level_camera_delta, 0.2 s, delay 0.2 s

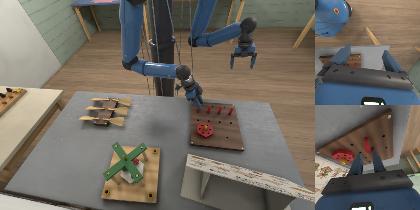R 190 645 545, 45 87 -21, 42 0 91, 31. L 459 548 744, 15 98 -13, 94 -18 -30, 94. Base. Camera 721, -6 76 65, 100 8 0

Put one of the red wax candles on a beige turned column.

R502507502500500500500 B500500500
